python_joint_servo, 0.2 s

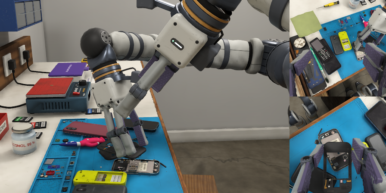R joints 122 8 99 55 116 97 -94, 471 25 63, -33 35 -88, 58 81 11, 56. L joints 145 60 101 110 103 80 33, 469 186 224, 51 -36 -78, -43 -89 14, 100. Torso joints 331. Camera 498 662 374, -8 -95 -31, -100 8 0
right.servo_j([2.134, 0.135, 1.736, 0.964, 2.026, 1.693, -1.641])
right.gripper.move(0.056)
left.servo_j([2.527, 1.040, 1.769, 1.924, 1.791, 1.398, 0.578])
left.gripper.move(0.100)
torso.move(0.331)

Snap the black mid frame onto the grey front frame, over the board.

right.servo_j([2.140, 0.041, 1.727, 0.895, 2.019, 1.818, -1.900])
right.gripper.move(0.041)
left.servo_j([2.526, 1.041, 1.770, 1.924, 1.791, 1.397, 0.576])
